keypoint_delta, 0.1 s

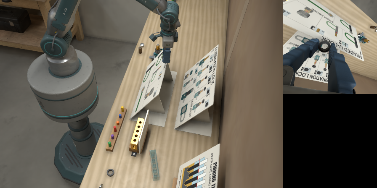R 112 881 979, 0 100 8, 4 -8 100, 32. Base. Camera 1200, -1 77 64, 100 1 0

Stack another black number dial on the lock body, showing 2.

R496508555503499513500500491 B500500500
